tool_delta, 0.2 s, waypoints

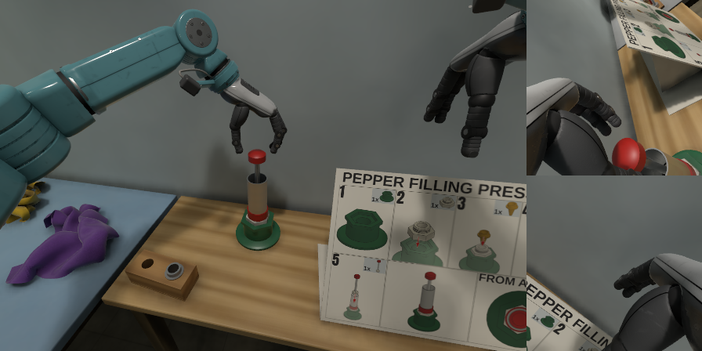R 258 126 304, 0 100 0, 23 0 97, 96, tips 15 -12 123, 21 106 124, 4 106 125. L -13 224 443, -2 100 3, -99 -1 -11, 57, tips 15 -10 125, 21 -82 126, 4 -82 126. Base. Camera 497, 0 56 83, 100 0 0

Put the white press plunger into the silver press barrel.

R500500500 L535523477500501484507t500503500i500496500m500496500 B500500500
